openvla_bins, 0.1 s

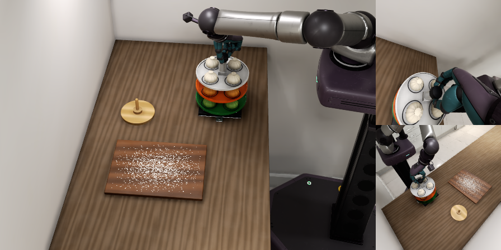R 119 -229 1785, 0 71 71, 55 -59 59, 26, tips 9 26 124, 25 66 125, 6 66 125, -9 40 61, -21 40 55. Base. Camera 1309, 0 -71 -71

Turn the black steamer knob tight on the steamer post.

128 128 128 130 139 138 29 128 128 128 128 128 128 128 128 128 128 128 128 128 128 128 128 128 128
